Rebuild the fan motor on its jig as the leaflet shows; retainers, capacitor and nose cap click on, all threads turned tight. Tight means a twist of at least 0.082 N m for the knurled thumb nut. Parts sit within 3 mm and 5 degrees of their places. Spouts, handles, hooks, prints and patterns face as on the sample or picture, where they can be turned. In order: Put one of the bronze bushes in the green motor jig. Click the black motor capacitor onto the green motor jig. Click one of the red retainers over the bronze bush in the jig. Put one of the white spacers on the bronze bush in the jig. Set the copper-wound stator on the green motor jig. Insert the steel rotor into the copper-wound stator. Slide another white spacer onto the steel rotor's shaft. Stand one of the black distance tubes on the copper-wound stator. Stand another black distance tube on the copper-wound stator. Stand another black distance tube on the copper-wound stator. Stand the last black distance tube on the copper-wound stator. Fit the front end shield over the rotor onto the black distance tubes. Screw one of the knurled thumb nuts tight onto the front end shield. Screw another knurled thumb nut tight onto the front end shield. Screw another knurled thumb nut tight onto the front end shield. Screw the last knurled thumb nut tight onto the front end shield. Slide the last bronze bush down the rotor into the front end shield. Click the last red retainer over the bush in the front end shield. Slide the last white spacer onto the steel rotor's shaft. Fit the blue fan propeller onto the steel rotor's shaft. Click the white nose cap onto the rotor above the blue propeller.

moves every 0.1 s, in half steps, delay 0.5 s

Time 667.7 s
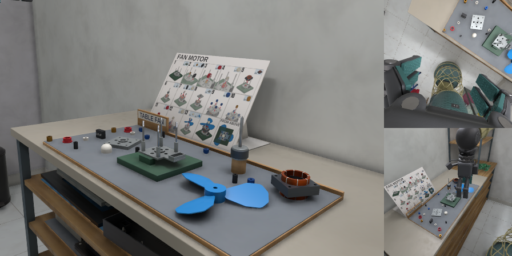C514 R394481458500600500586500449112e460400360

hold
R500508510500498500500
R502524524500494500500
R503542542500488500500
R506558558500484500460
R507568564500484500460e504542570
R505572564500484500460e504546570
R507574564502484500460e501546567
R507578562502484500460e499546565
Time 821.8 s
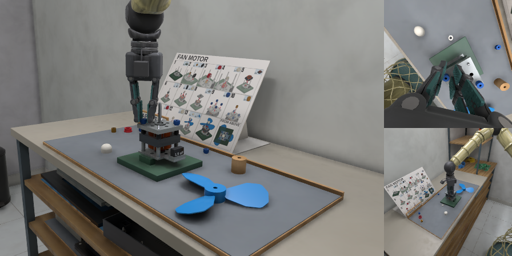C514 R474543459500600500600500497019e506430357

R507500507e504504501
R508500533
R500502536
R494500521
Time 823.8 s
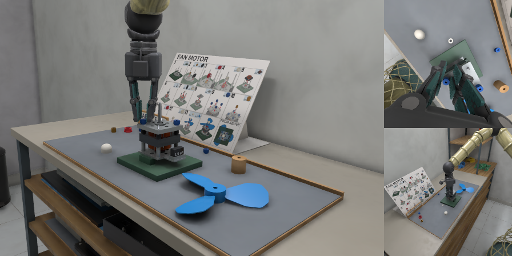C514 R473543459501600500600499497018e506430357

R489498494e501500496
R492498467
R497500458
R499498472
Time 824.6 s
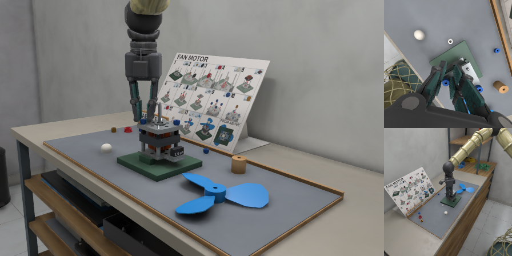C514 R473543459501600500600499497018e506430357

hold
R500500500500500500490
hold
hold
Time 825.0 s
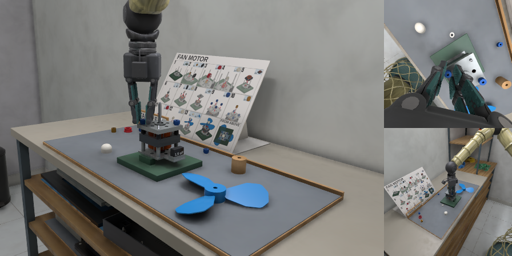C514 R474543455500600500600500497018e507429354

hold
R500498502500522500500
R500498502500560500500e473474507
R498498502500588500500
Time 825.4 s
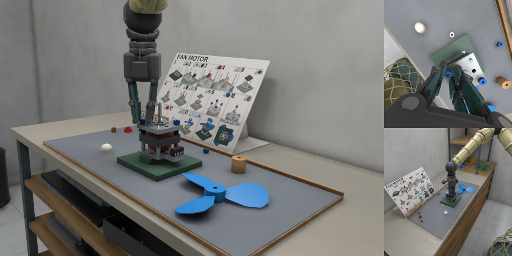C514 R474543455500600500600500497017e507429354

R498498502500598500500e447454513
R498498502500576500500
R500498502500538500500
hold
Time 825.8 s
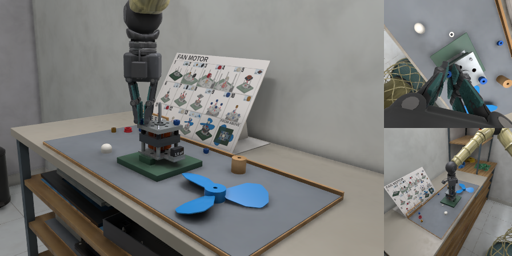C514 R473543455500600500600500491010e506428354

hold
R500498502502528498500
R498498502502550498500e467476508
R498498502500538500500
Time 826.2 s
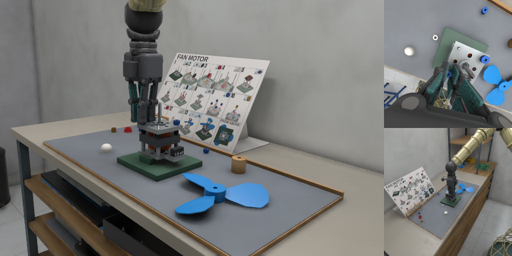C514 R474543455499600499575500434010e497420356

hold
hold
R500498502502502498508
hold
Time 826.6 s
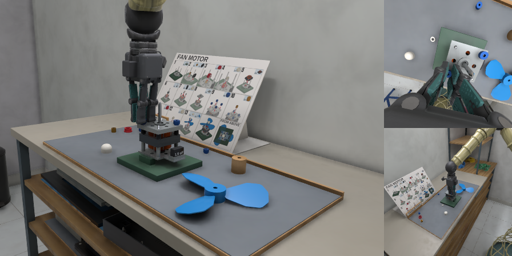C514 R474543455500600500563500422010e493417358

R500498502500500500500
hold
hold
hold
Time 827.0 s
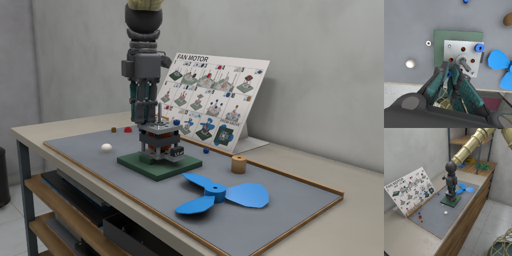C514 R474543455499600499554500416010e492417358

R498500498500500500490
hold
R500500500
hold
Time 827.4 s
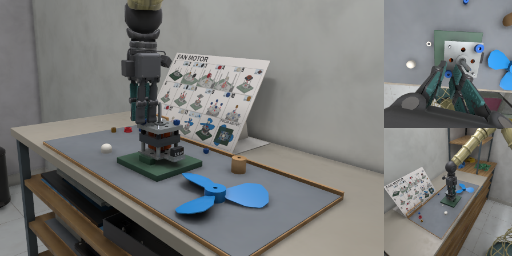C514 R474543455500600500554500416018e492417358

R500498502500506500500
R500498502500532500500
R500498502500560500500
R500498502500574498500e447470513
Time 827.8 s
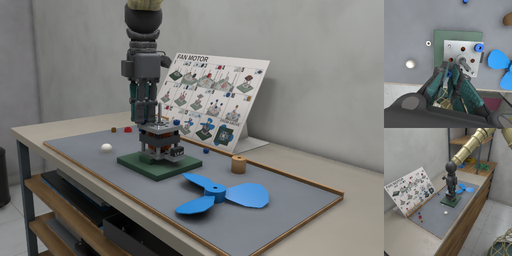C514 R474543455500600500554500416011e492417358

R500498502500572498500
R500498502502546500500
hold
hold
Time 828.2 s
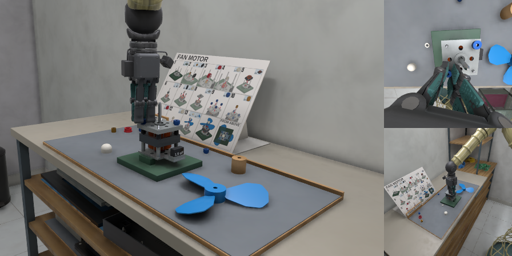C514 R474543455499600499540500408010e490416358

R500498502500504500508
hold
hold
hold
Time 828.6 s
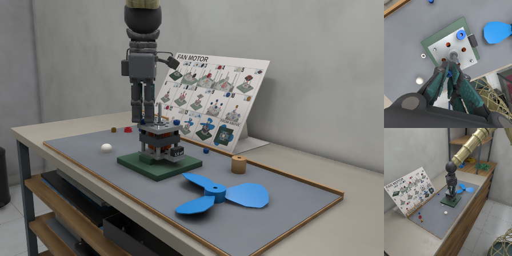C514 R474543455500600500502500400010e481411361

hold
hold
R498484500
R498468502500498500500
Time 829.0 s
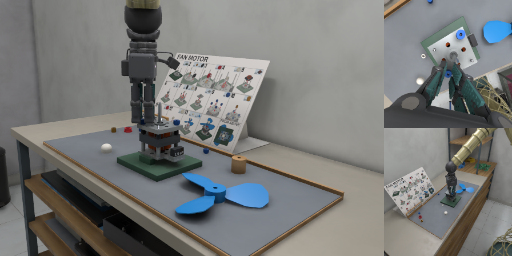C514 R474543455500600500501500400017e481410361

R497462517500486498500
R492470536500472500500
R488488561500456500500e528534532
R486500582500440500500e534552553
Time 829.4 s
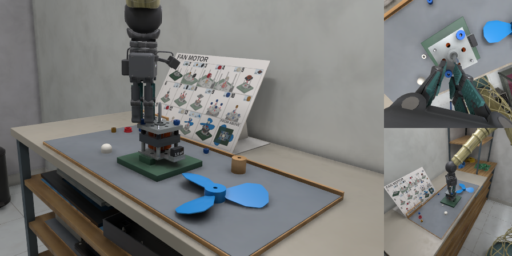C514 R474543455500600500500500400018e480410361

R485512592500430500500e530562568
R484520596500428500504e525568575
R482528596500428500500e522574577
R482534596502428500500e513576577
